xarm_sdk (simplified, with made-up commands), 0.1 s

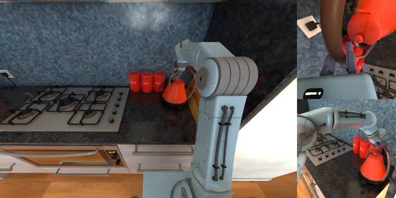R 667 -36 1183, 48 -21 -85, -84 18 -52, 20. Camera 26 185 1487, 76 0 -65, 0 -100 0
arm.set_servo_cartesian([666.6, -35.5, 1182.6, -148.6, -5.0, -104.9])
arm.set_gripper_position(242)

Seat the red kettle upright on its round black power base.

arm.set_servo_cartesian([665.5, -37.5, 1179.6, -148.5, -5.1, -104.9])
arm.set_gripper_position(17)
